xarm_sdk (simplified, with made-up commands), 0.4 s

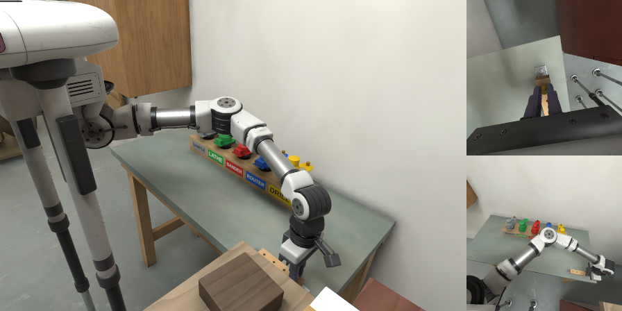R 398 -574 40, 0 0 -100, -99 11 0, 12. Base. Camera -78 -742 640, 68 54 -49, 64 -77 3
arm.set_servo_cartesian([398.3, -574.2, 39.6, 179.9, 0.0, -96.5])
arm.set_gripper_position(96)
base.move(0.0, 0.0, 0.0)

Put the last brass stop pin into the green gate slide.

arm.set_servo_cartesian([426.3, -540.9, 115.5, 180.0, -0.1, -96.4])
arm.set_gripper_position(3)
